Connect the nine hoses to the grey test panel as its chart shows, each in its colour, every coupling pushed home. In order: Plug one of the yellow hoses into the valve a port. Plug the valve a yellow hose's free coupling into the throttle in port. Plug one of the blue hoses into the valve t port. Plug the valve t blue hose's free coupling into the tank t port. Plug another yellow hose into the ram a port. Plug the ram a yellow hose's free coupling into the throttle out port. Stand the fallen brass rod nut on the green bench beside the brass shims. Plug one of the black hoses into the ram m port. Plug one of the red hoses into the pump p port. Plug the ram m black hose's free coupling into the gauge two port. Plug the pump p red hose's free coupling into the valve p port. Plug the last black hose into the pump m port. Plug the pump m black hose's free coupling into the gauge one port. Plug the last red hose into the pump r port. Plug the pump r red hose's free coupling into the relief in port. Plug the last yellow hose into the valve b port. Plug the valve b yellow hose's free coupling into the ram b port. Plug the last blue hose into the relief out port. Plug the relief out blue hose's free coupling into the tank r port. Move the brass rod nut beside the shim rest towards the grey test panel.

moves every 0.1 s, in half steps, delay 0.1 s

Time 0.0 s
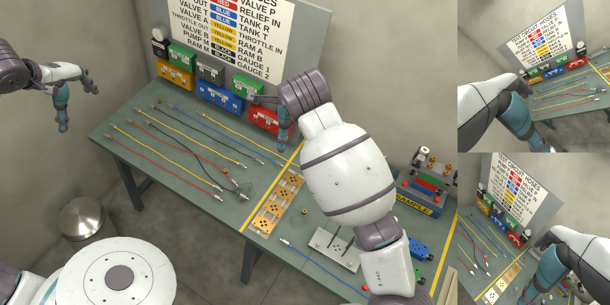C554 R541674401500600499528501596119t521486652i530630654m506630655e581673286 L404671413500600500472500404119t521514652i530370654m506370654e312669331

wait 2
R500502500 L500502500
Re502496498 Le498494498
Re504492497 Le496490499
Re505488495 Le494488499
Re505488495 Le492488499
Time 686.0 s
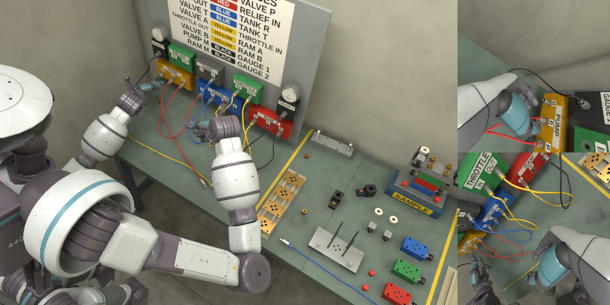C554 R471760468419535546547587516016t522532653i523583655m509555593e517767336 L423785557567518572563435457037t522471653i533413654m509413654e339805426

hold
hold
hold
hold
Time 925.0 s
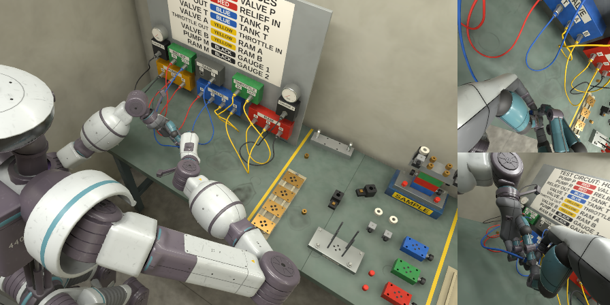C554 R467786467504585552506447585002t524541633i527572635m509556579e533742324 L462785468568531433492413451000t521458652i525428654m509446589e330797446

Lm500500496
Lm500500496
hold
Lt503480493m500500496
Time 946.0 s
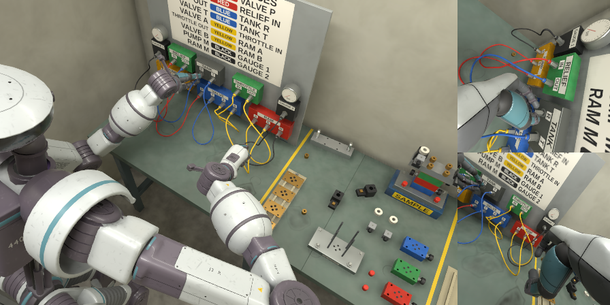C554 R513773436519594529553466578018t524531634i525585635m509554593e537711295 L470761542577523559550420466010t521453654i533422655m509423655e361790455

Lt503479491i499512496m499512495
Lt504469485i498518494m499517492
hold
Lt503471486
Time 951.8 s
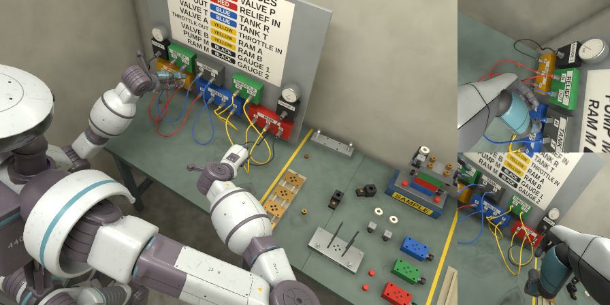C554 R513773436519594529553466578018t524531634i525585635m509554593e537711295 L454755534584525548546420462031t521468653i534417655m509417654e347794451

L420498444494532503500e407506489
L418504446494526503500e406506481
L418514446496520503500e407508464
L420524446498512502500e407510448
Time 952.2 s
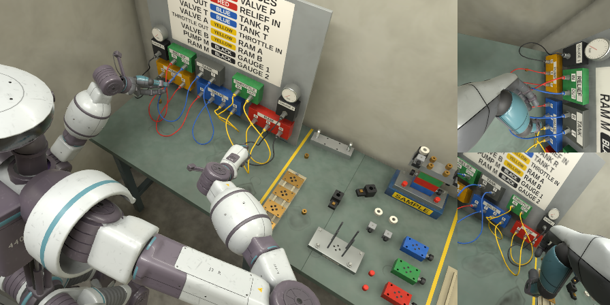C554 R513773436519594529553466578018t524531634i525585635m509554593e537711295 L435754519592530525538419455030t521467653i534417655m509417654e328796448

L420534446498506500500e406512434
L421534448e409510424
L423536452e412506419
L430532455e418500420
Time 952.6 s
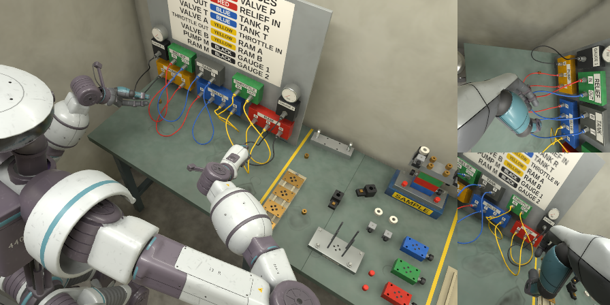C554 R513773436519594529553466578018t524531634i525585635m509554593e537711295 L418760507593530519536419454030t522467653i534417655m509417654e309798434

L446526464
L462518478
L482510489
L495504497
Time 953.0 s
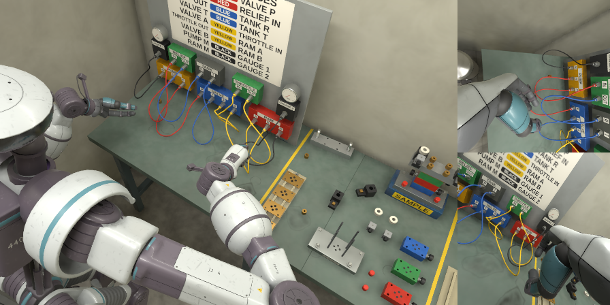C554 R513773436519594529553465578018t524531634i525585635m509554593e537711295 L406766499594530519535419454030t522467653i534417655m509417654e295798420

hold
hold
hold
Rt500497504i499505506
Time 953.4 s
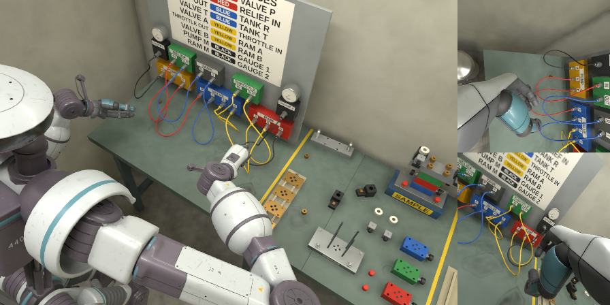C554 R513773436519594529553466578018t524531634i525585635m509554593e537711295 L405766499593530519535419454030t522467653i534417655m509417654e294798419

Rt500485515i497518516
Rt499470519i496534517
Rt497462513i498532510
Rt499472504i500524501
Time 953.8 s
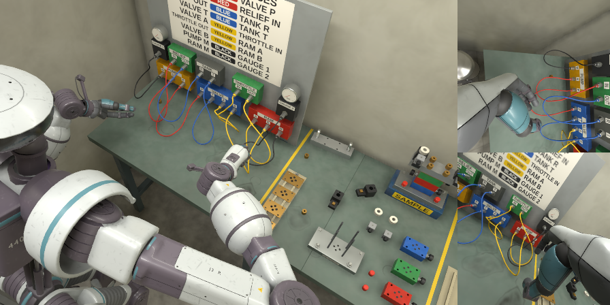C554 R513773436519594529553466578055t524509652i521614654m509554593e537711295 L405766499593530519535419454030t522467653i534417655m509417654e294798419

Rt498486499
Rt499494498i500504499
hold
R500502498t500504501i500498501
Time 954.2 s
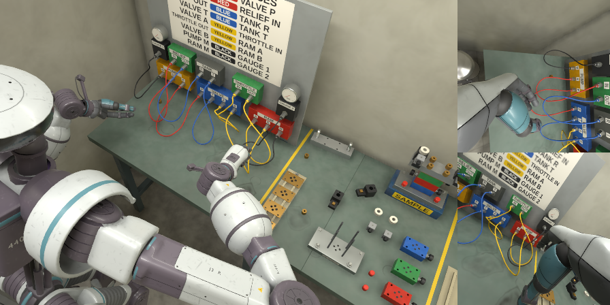C554 R513773436519594529553466578084t522487652i522630653m509554593e537711295 L405766499593530519535419454030t522467653i534417655m509417654e294798419

R501512484494500503500t500509502i500495502
R505524467489500508500t500512501i500492502
R507532454487500510500t500512500i500490501
R506536450485500510500t500510499i500490500
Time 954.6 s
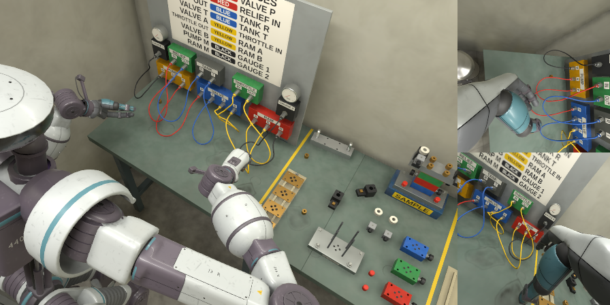C554 R514775432517595525554470579073t522495654i522624654m509554593e536709293 L405766499593530519535419454030t522467653i534417655m509417654e294798419

R508538450483500511500t500510500i500490500 L500500500
R508538450483500511500t500510500i500491500
R508536450483500511500t499511500i499490500
R508536452485500510500t500511500i500489500
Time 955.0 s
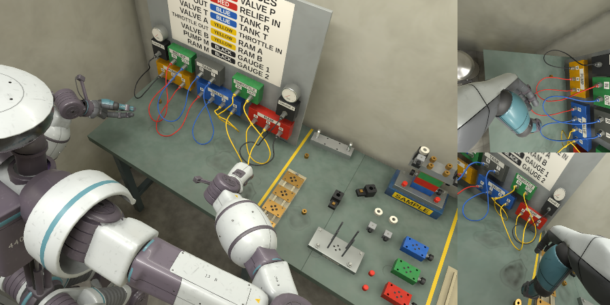C554 R515784421509599514555483582054t522509653i522611655m509554593e534704286 L405766499594530519535419454030t522467653i534417655m509417654e294798419

R506540459487500508500t500511500i500489500
R505544467489500506500t500509500i500489500
R503544479493500505500t500509500i500490500
R502544488t500508500i501490500
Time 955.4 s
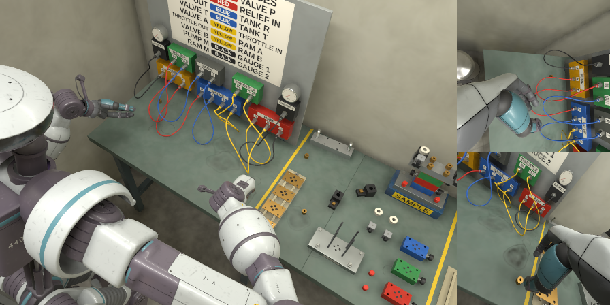C554 R516792412504600505556494583034t522522653i522597655m509554593e533702282 L405766499593530519535419454030t522467653i534417655m509417654e294798419

R501540496498500502500t500502500i500495500m500500499
R500532498t500497500i500499500m499500500
R502518500t500499500i500498500m500500501
Rt500501500i500497500m500500501
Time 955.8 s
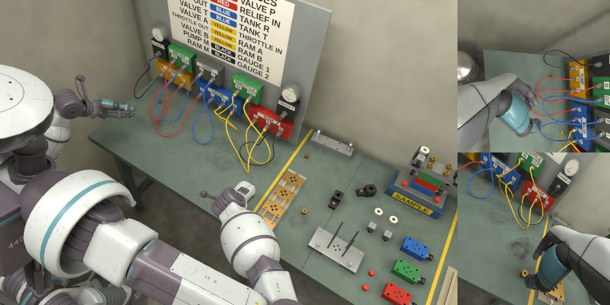C554 R516800410502600503556497583025t521526653i522589655m508554592e533704283 L405766499593530519536419454030t522467653i534417655m509417654e294798419

Rt500509498i501490498m500500497
R498500500t500502500i500499500m500501500
Rt500503500i500497500m500501500
R498504498t500498501i500504501m500500502
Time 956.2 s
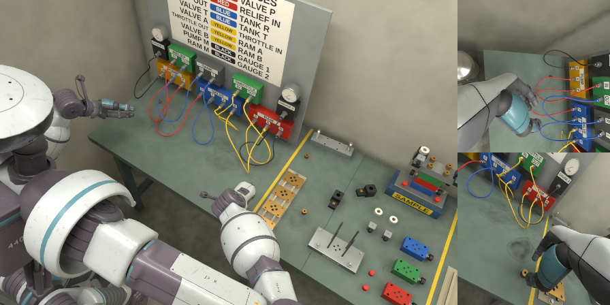C554 R516801410502600503556497583019t521530653i523584654m508554592e533704283 L405766499593530519535419454030t522467653i534417655m509417654e294798419

R498508498i500502500
R495512497
R495512497
R498510498
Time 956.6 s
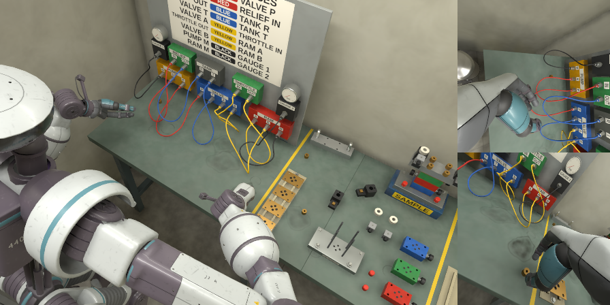C554 R516803409502600503556497583021t521529653i523586655m509554593e533705283 L405766499593530519535419454030t522467653i534417655m509417654e294798419

R498510498
R498510498500498498500
R498512498
R498512498500500500500
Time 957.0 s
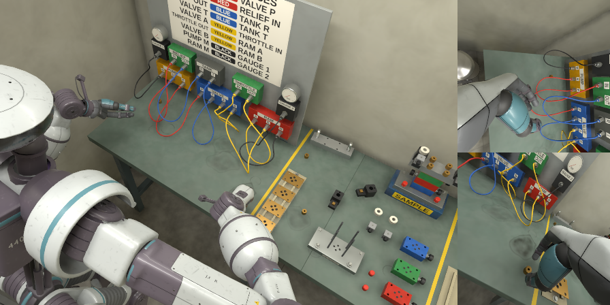C554 R515805409503600503555496583021t521529653i523586655m509554593e533706284 L405766499593530519535419454030t522467653i534417655m509417654e294798419

R498512498
R500512498
R500512498
R500510500
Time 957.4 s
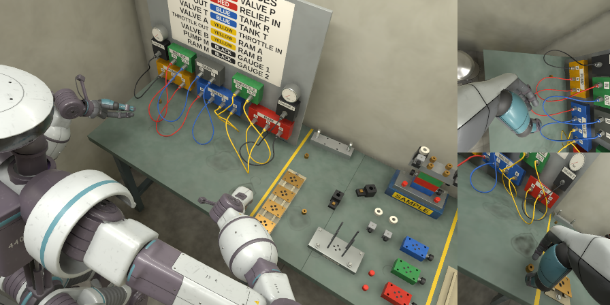C554 R515808409502600503556496583021t521529653i523586655m509554593e533707284 L405766499593530519535419454030t522467653i534417655m509417654e294798419

R500510500
R500512500
R500512500
R500508500
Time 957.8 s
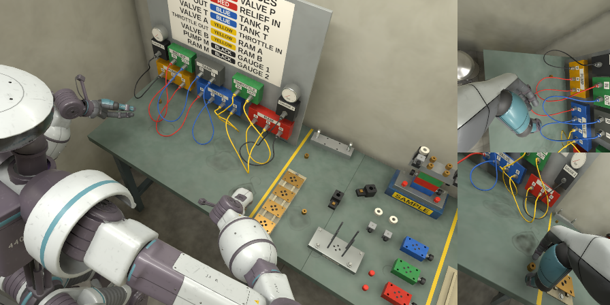C554 R515810409502600503556496583021t521529653i523586655m509554593e533708285 L405766499593530519535419454030t522467653i534417655m509417654e294798419

R500504500
hold
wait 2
Rt500504500i500497500
Rt500505500i500496500
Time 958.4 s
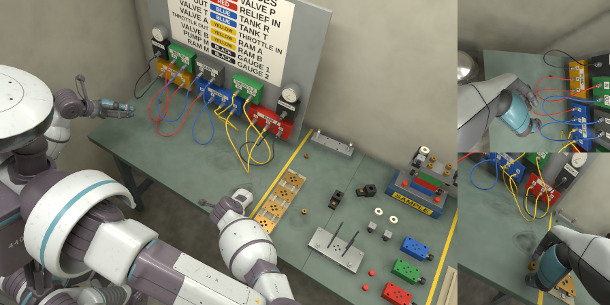C554 R515811409502600503556496583021t521529653i523586655m509554593e533709285 L405766499593530519535419454030t522467653i534417655m509417654e294798419

Rt500505500i500496500
Rt500504500i500496500
Rt500504500i501496500
Rt500504500i501496500
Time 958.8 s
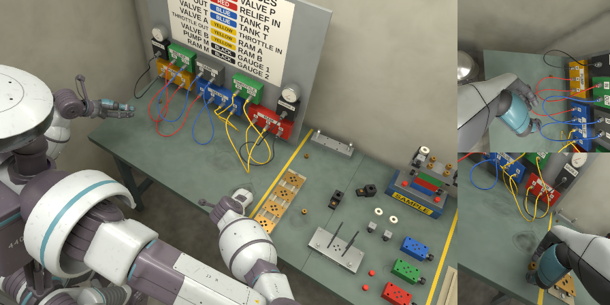C554 R515811409502600503556496583012t522535653i523581655m509554593e533709285 L405766499593530519535419454030t522467653i534417655m509417654e294798419

Rt500504500i501496500
Rt500504500i500496500
Rt500504500i500496500
Rt500504500i500496500
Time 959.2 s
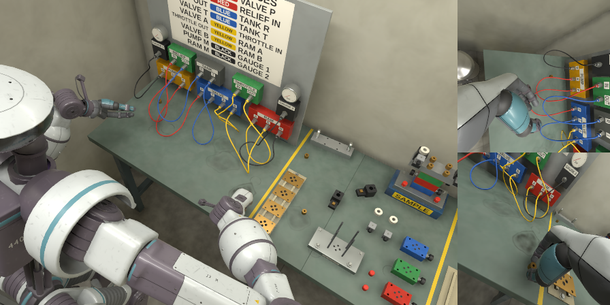C554 R515811409502600503556496583006t522539653i524577655m508554593e533709285 L405766499593530519535419454030t522467653i534417655m509417654e294798419

Rt500503499i500497499m500500499
Rt500507497i501492497m500500496
Rt501512496i502488496
Rt501513496i502488496m500500496
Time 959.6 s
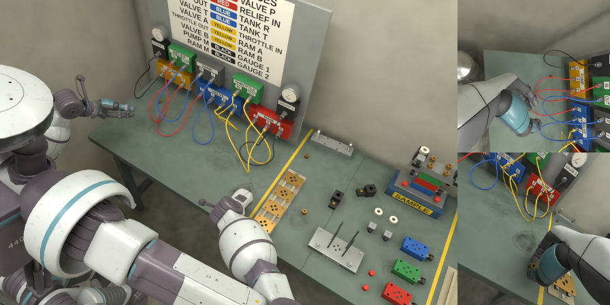C554 R515811409502600503556496583004t522541653i524575654m509554591e533709285 L405766499593530519535419454030t522467653i534417655m509417654e294798419

Rm500500496
Rm500500496
Rm500500496
Rm500500496
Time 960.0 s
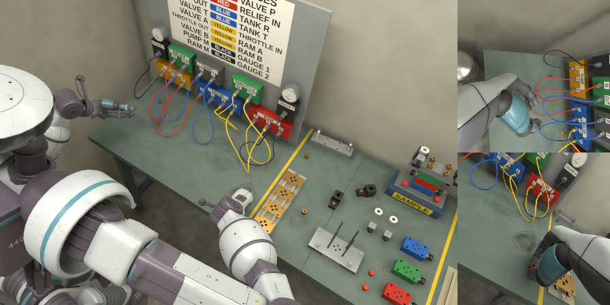C554 R515811409502600503556496583003t522541653i524575654m509555586e533709285 L405766499593530519535419454030t522467653i534417655m509417654e294798419

hold
R500490500m500500496
R500472500
R499458506
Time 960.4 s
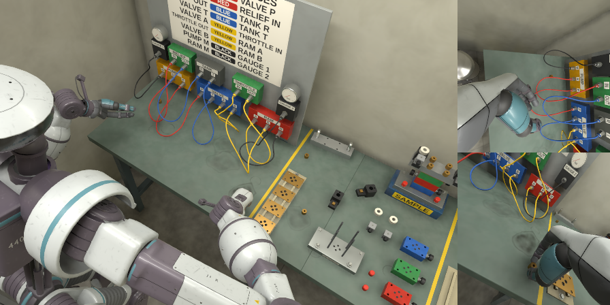C554 R515810409502600503556496583003t522541653i524575654m509555581e533709285 L405766499593530519535419454030t522467653i534417655m509417654e294798419

R495454517m500501498
R490464538e512506524
R486480561
R482494578
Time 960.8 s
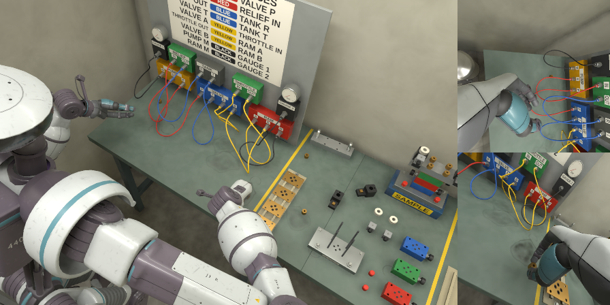C554 R514802412502600503556496583003t522541653i524575654m509556579e534707286 L405766499593530519535419454030t522467653i534417655m509417654e294798419

R478500580
R478500580
R478498580
R478498580
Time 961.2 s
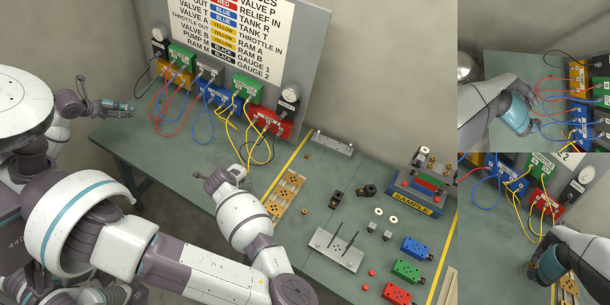C554 R509801431502600503556497583003t522541653i524575654m509556579e537719301 L405766499593530519536419454030t522467653i534417655m509417654e294798419

R478500580e505542580
R478502578e503536581
R480500578e501536579
R482512564e496534565
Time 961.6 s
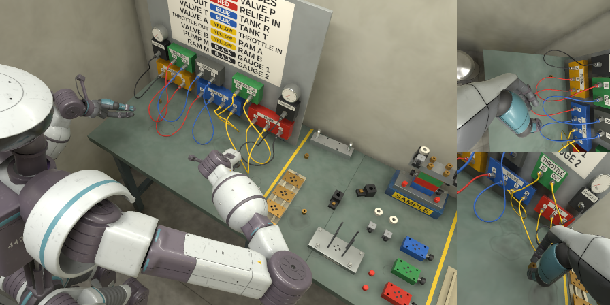C554 R505801446502600503556497583003t522541653i524575654m509556579e538728319 L405766499593530519536419454030t522467653i534417655m509417654e294797419

R489526542
R495534521
R497538507
R500524500
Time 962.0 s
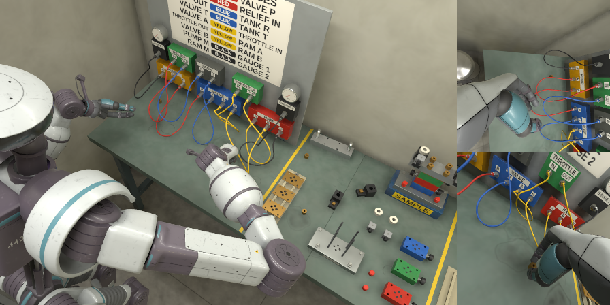C554 R502807457502600502556497583003t522541653i524575654m509556579e537735329 L405766499593530519536419454030t522467653i534417655m509417654e294798419

R500512498
hold
R500500500
hold
hold
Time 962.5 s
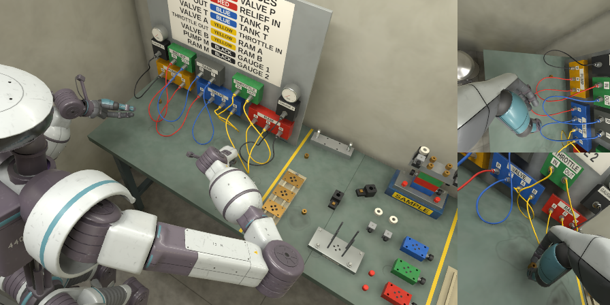C554 R502810457502600503556496583003t522541653i524575654m509556579e536736329 L405766499593530519535419454030t522467653i534417655m509417654e294798419

hold
R500504500
R500510500
R500512500500500502500
R500512500
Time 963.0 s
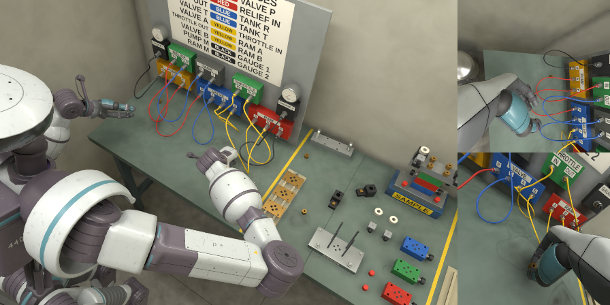C554 R502811457502600503556497583003t522541653i524575654m509556579e536737329 L405766499593530519535419454030t522467653i534417655m509417654e294798419

R502510500
R500508500
R500500500
hold
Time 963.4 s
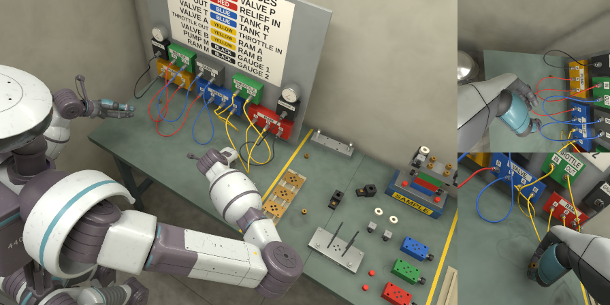C554 R502812457501600503556497583003t521541653i524575654m509556579e536737329 L405766499593530519535419454030t522467653i534417655m509417654e294798419

hold
hold
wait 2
R500500500500502500500t501506498i501494498
Rt501500500i500499500
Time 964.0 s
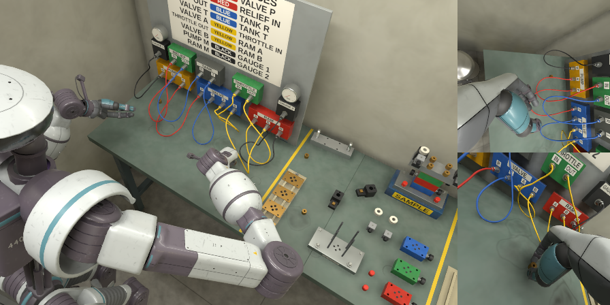C554 R502812457501600503556497583003t521541653i524575654m509556579e536737329 L405766499593530519535419454030t522467653i534417655m509417654e294798419

Rt500499500i500501500
hold
Rt500499500i500501500
Ri500501500
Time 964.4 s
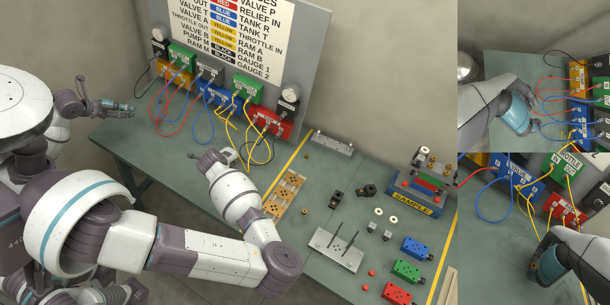C554 R502812457501600503556497583006t522540653i524577654m509556579e535738329 L405766499593530519535419454030t522467653i534417655m509417654e294798419

Rt500495500i499505500m500500501
R500498500t500490500i499509500m500500502
R500484500t500488500i498512500m500499509
R500468500t500491500m500500507
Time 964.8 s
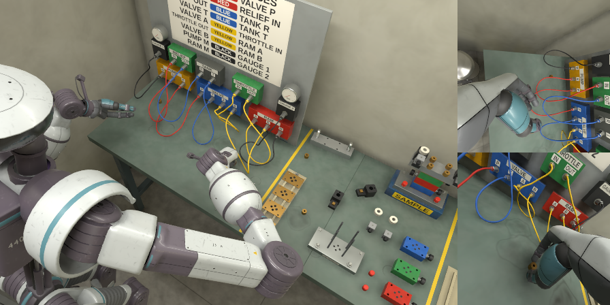C554 R502812457501600503556497583013t522535653i523581654m509556580e536738329 L405766499593530519535419454030t522467653i534417655m509417654e294798419

R497456496m500500508
R494446491m500500506
R489436482m500499505
R485428470504498497500m500500502e512464476
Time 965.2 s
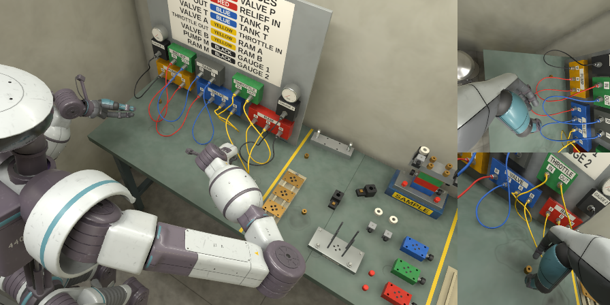C554 R501803456502600503556496583026t521526653i522590655m509555590e537735328 L405766499593530519535419454030t522467653i534417655m509417654e294798419

R484424454509498492500m500500502e511460456
R485426442513500490500e506460438
R486438439517500489500
R491450443517500489500
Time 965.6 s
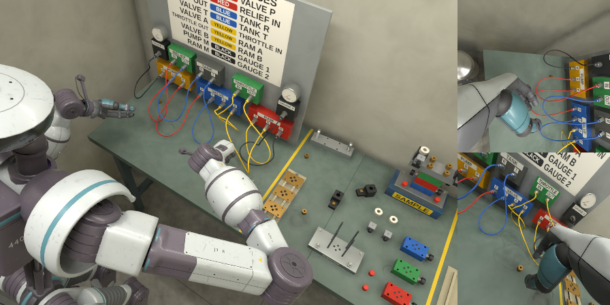C554 R498787447506599509555489582026t521526653i522590655m509554593e539727319 L405766499594530519535418454030t522467653i534417655m509417654e294798419

R493466457511500492500
R496476472507500495500
R498490488504502497500
R499498496
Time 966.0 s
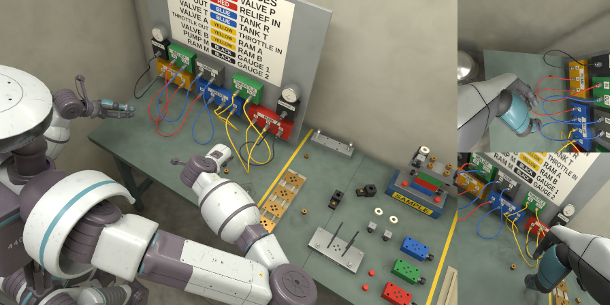C554 R497778438512597519554477581026t521526653i522590655m509554593e538721308 L405766499594530519535419454030t522467653i534417655m509417654e294797418

hold
hold
R511486490t500497500i500502500 Lt500502500i500499500m500499500
R523472482t500494500i499506500 Lt500505500i500495500m500495500
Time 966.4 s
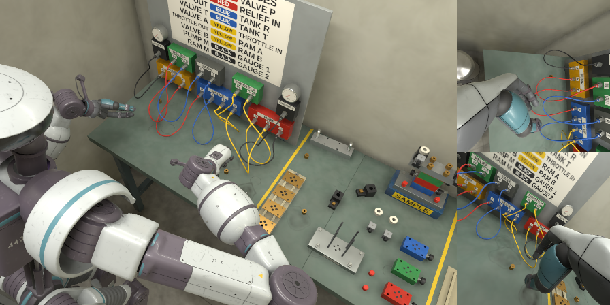C554 R497778437513597519555477580026t521526653i522590655m509554593e538721307 L405766499593530519535419454030t522467653i534417655m509417654e294798419

R530464475t500491500i500509500 Lt500508500i500492500m500492500
R532464473t500489500i500511500 Lt500510500i500490500m500490500
R532464473t500489500i500511500 Lt500511500i500489500m500489500
R532462475t500488500i500511500 Lt500512500i500489500m500489500
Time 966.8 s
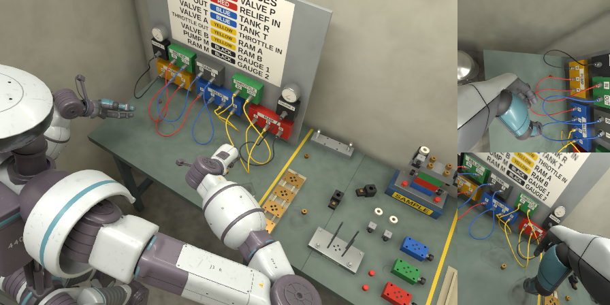C554 R504770432513597519555477580042t521515653i522601655m509554593e538713299 L405766499594530519535419454049t521476653i534407655m509407654e294797419

R532462475t500491500i500508500 Lt500512500i500489500m500489500
R532462475i500505500 Lt500511500i500489500m500489500
R532464473 Lt500510500i500490500m500490500
R532464473
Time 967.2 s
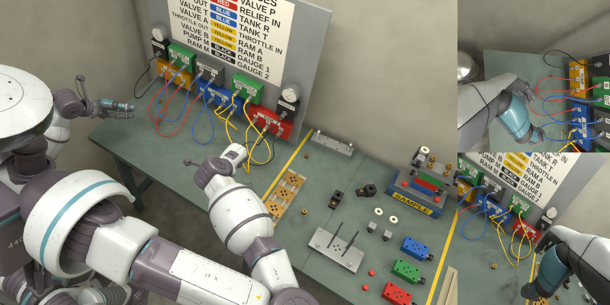C554 R511762427513597519555477580057t521505653i521611655m509554593e536704289 L405766499594530519535419454077t521491654i534393655m509393655e294798418

R528466475
R525472480
R515484490
hold
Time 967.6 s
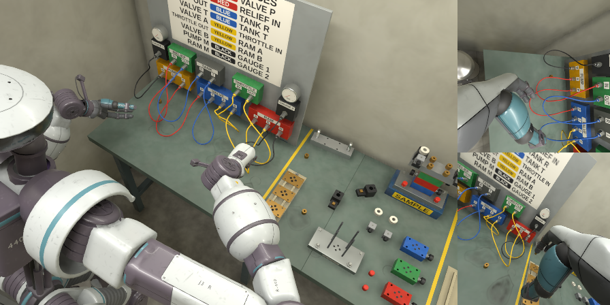C554 R517755422513597519555477580058t521505653i521611655m509554593e533695281 L405766499594530519535419454087t521495654i534388655m509389654e294797418

hold
hold
hold
hold
